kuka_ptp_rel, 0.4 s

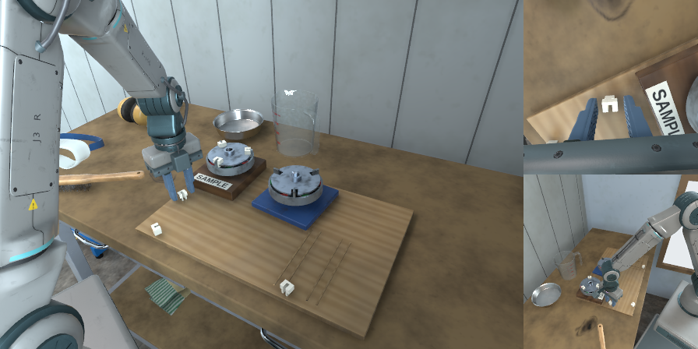R joints -30 23 13 116 -8 41 -41, 393 288 895, 0 0 -100, 100 -2 0, 32. Torso joints 474. Camera 157 -335 1371, 49 66 -57, 78 -63 -6

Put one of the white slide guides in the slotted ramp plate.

GRIP(0.1)
